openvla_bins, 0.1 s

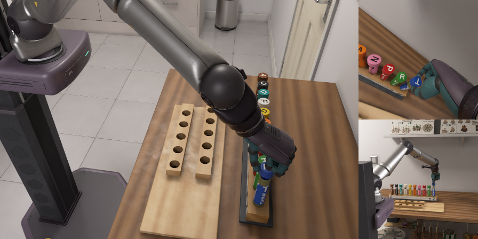R 189 104 673, 0 76 65, 98 12 -15, 15, tips 16 26 124, 15 68 125, 6 44 68, -10 41 61, -22 40 55. Base. Camera 685, -1 -76 -65

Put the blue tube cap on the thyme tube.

128 131 130 128 128 128 2 128 128 128 128 128 128 128 128 128 128 128 128 128 128 128 128 128 128
